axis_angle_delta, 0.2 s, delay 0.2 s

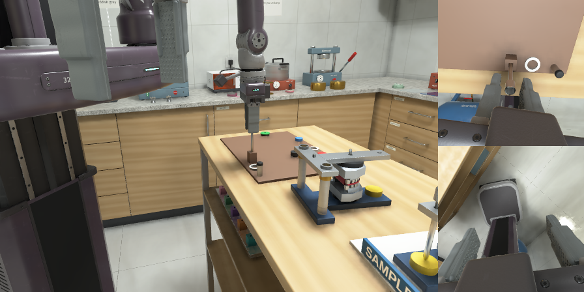R 315 -151 1166, 0 0 -100, 0 -100 0, 94. L 228 380 974, 0 0 -100, 53 -85 0, 28. Base. Camera 489 -351 1187, -42 85 -33, 90 44 -3

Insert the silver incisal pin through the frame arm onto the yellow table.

right position: 0.0 0.0 0.0
left position: 0.0 0.0 0.5; gripper: 0.0
base: 0.0 0.0 0.0
